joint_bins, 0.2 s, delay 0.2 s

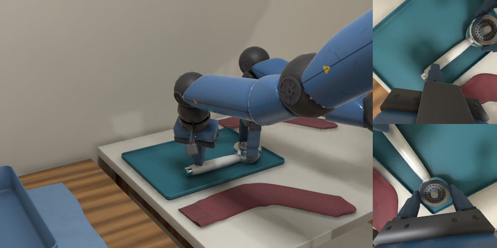R joints 26 -1 106 0 -106 134, 386 -369 47, -1 0 -100, 33 -94 0, 72. L joints -43 42 37 20 -66 -58, 497 -264 46, -3 -39 -92, -100 9 -1, 0. Torso joints 702. Base. Camera 330 703 547, 19 -90 -39, -98 -21 2

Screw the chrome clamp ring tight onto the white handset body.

128 128 128 129 127 125 234 128 128 129 128 128 128 1 128 128 128 128
